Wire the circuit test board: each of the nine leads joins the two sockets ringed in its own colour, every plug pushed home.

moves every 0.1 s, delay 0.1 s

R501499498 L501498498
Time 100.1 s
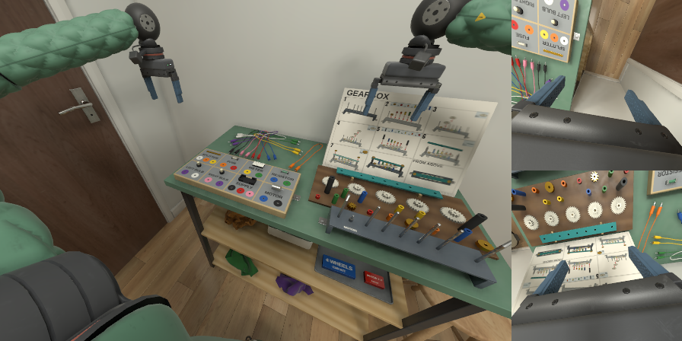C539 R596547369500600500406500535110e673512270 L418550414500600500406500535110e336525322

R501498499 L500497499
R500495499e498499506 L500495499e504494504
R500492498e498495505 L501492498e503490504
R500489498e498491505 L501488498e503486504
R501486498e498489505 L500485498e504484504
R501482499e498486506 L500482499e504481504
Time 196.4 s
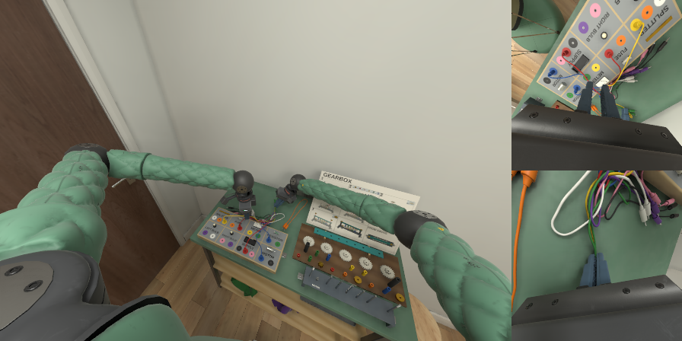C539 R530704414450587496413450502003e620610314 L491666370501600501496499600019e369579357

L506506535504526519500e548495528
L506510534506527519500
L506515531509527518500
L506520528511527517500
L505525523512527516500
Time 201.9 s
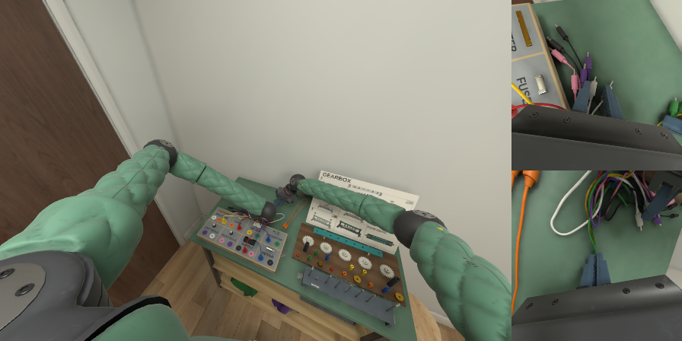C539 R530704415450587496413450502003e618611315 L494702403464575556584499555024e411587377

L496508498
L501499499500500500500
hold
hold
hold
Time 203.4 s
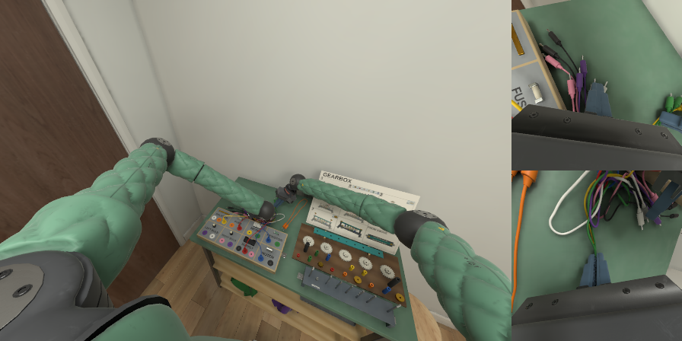C539 R530704414450587496413450502003e619610314 L495701404470575559589500546000e410584376

L501502500500502500500
L501502499
L500501499500500500514
L500501499
L501501500500500500528
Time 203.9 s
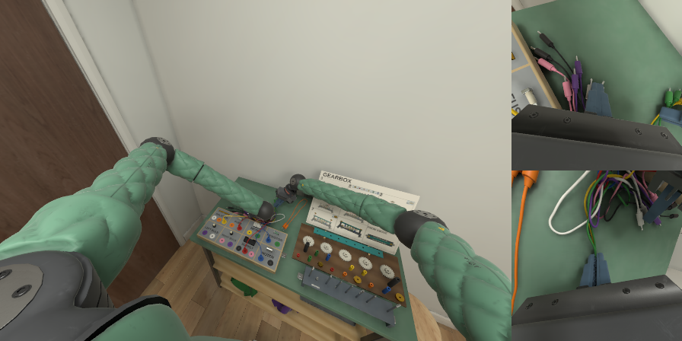C539 R530704414450587496413450502003e619610314 L496702406473575560591500541000e409584376

L502501500
L501501500500500500510
L501498499
L500495497
L497493492
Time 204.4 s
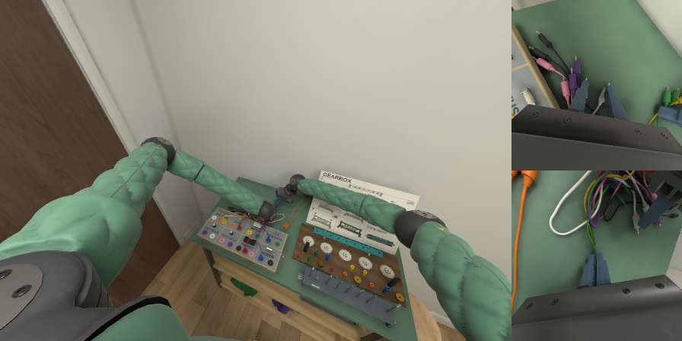C539 R530704414450587496413450502003e619610314 L497702406474575560592500540030e410584376

L495492488500500500486
L496493488
L497495490
hold
L500499497
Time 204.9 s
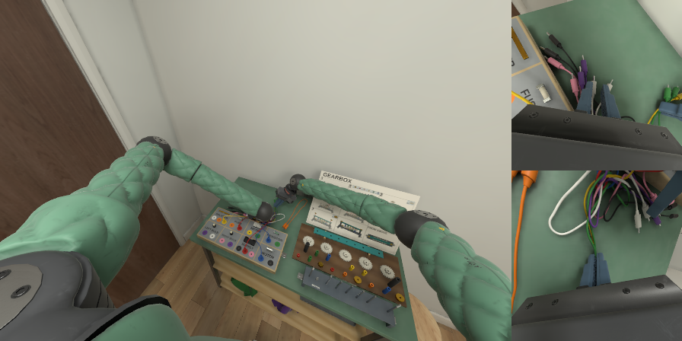C539 R530704414450587496413450502003e619610314 L495699401474575560592500540017e407583375

hold
hold
hold
hold
L499502502500499500500e508501502
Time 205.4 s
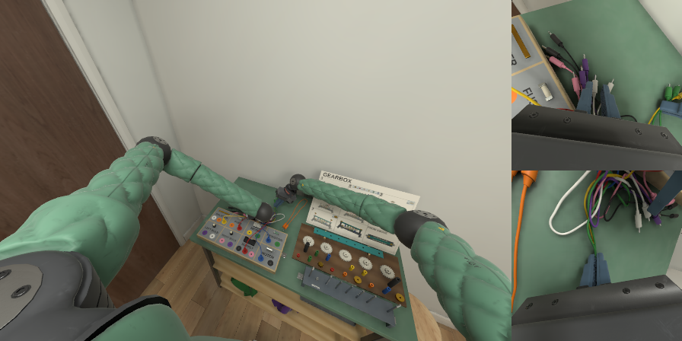C539 R530704414450587496413450502003e619610314 L495699401474576560592500540017e407583375

L498506505501497501500e510505502
L499508504501497501500e510509501
L500508502501498501497
L501504502
L502501501
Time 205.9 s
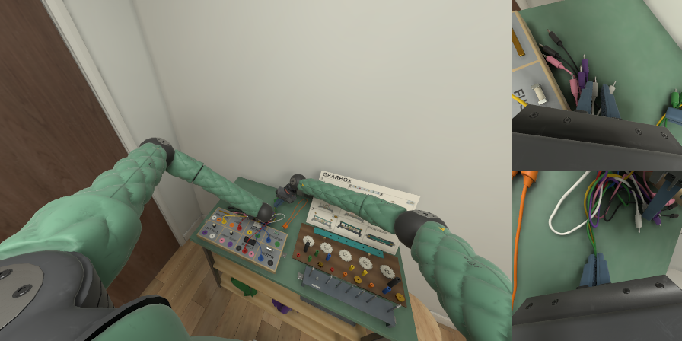C539 R530704414450587496413450502003e619610314 L494703403471574560590500544014e410585375

L502501500
L501502499
hold
hold
hold
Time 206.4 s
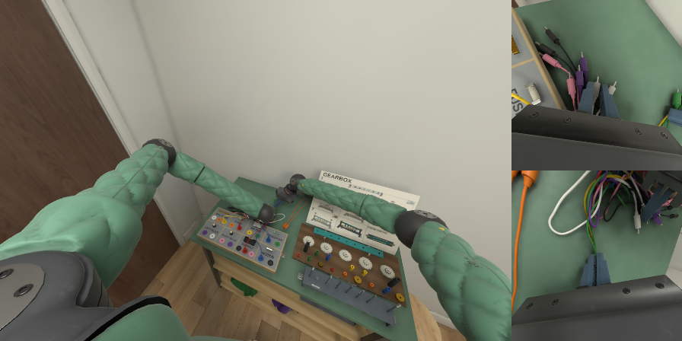C539 R530704414450587496413450502003e619610314 L494704404470574560590500544013e411586376

L500500498500499500487
hold
hold
hold
hold
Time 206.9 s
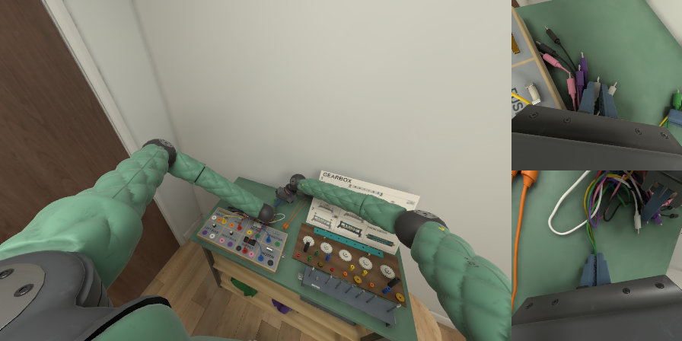C539 R530704414450587496413450502003e619610314 L494704404470574560590501545011e411586376

hold
hold
hold
R501498499 L499487500
R502498501 L497474501500499499500
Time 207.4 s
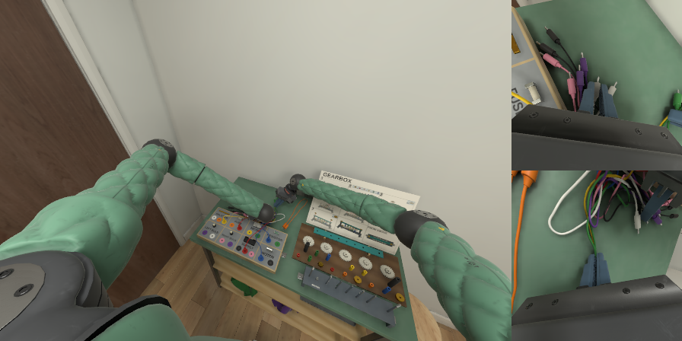C539 R530704414450587496413450502003e619610314 L494704404470574560590501545011e411586376

R503498502 L496468501500493500500
R504498503 L496468499501486501500e505492503
R505498504 L494469498501481502500e507495503
R505498504 L492472496501481502500e505497502
R503498502 L487475494501480502500e501498501
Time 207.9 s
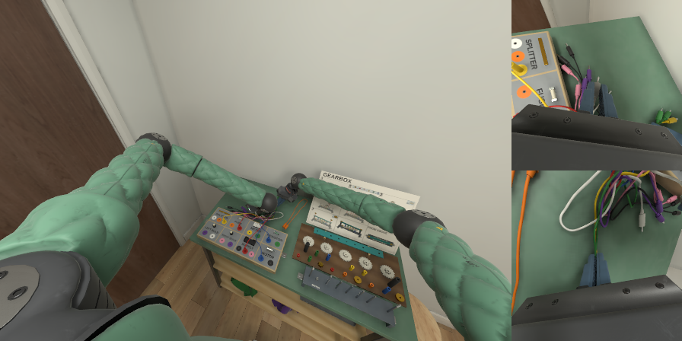C539 R532704416450587496413450502003e618610315 L491688404457574552578501563011e408580376

R502498501 L482479492501480501500e497500499
L477484489501480501500
R500497499 L475488488500480502500
L474493488500480502500
L475495489501481502500
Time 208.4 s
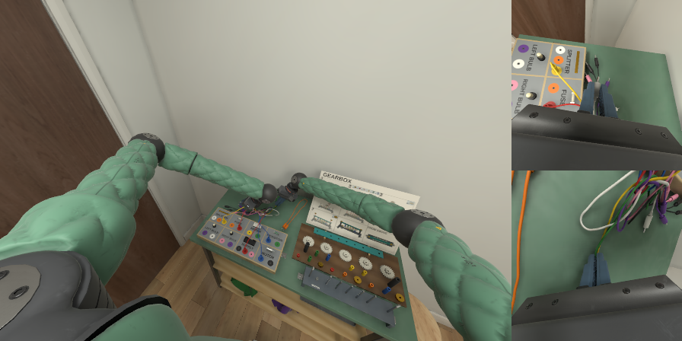C539 R532704417450587496413450502003e618610315 L480680399439572534550501587011e403580374

L474497489501481502500e492502497
L474498489501481501500e496493500
L473499490501481501500e494494499
R500498499 L473499490500482502500e495494499
R495498498 L469500489500485501500e491490498
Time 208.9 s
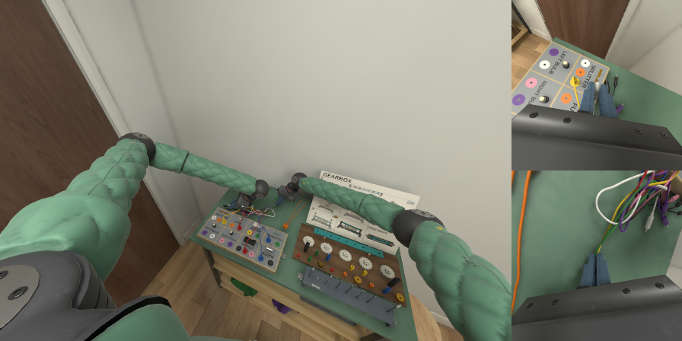C539 R532704417450587496413450502003e618610315 L465679394429570511515500599011e396578372

R491498497 L465501490501490500500e483492494
R487498497 L460503490500495500500
R486498497 L458503492
R488498497 L461504495
R493499497 L470504497500500501500
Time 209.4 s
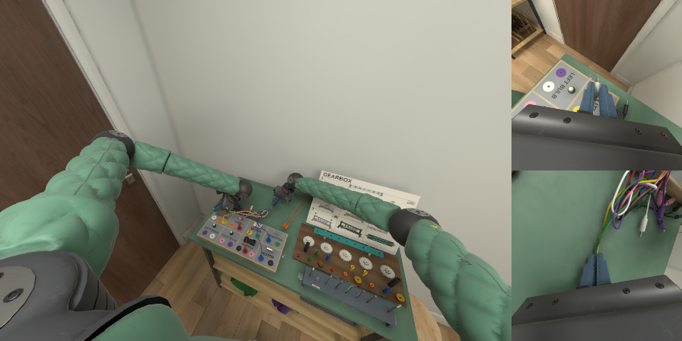C539 R526703416450587496413450502003e616610316 L445681390428570501502500600011e382574366

L483501498
hold
R501498499 L501498499
hold
hold
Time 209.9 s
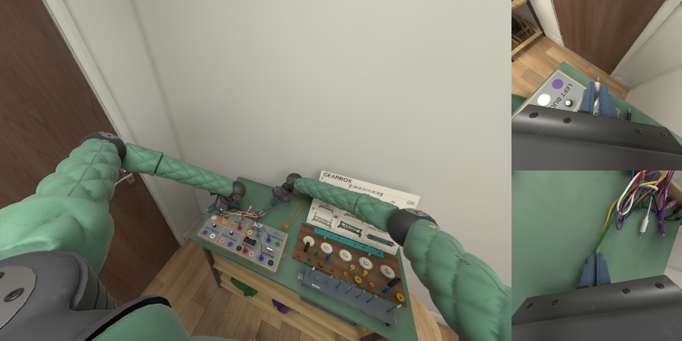C539 R525704416450587496413450502003e615611316 L439682389428569501502501600011e376573363

hold
L499498498
hold
hold
hold
